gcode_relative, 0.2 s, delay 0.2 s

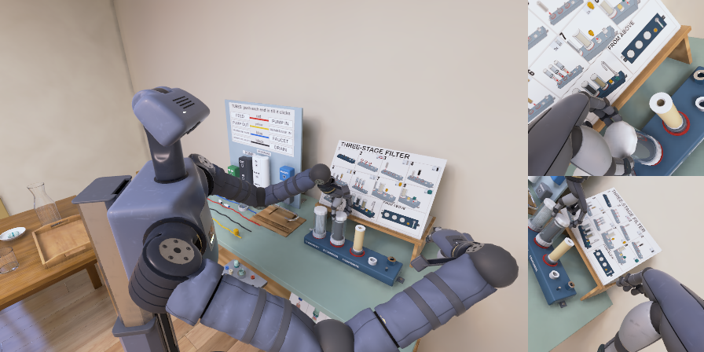R 698 -141 260, 29 31 -91, 22 90 38, 96, tips 15 -12 123, 21 106 124, 4 106 125, -13 107 122, -28 104 102. L 593 224 174, 0 -1 -100, -91 -42 0, 50, tips 15 -13 125, 24 -78 126, 6 -79 126, -10 -40 66, -22 -39 60. Base. Camera 213 -602 742, 9 91 -41, 99 -12 -3

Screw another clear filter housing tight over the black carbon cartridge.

T2 G91 G1 X0.0 Y0.0 Z-0.3 A0.1 B0.2 C-19.9 S30.4
T2 M100 (thumb) 0.3 -7.4 -2.7
T2 M100 (index) -0.1 4.8 -0.7
T2 M100 (middle) 0.0 4.8 -1.4
T2 M100 (ring) 0.1 0.0 -1.7
T2 M100 (little) 0.3 -0.5 -1.2
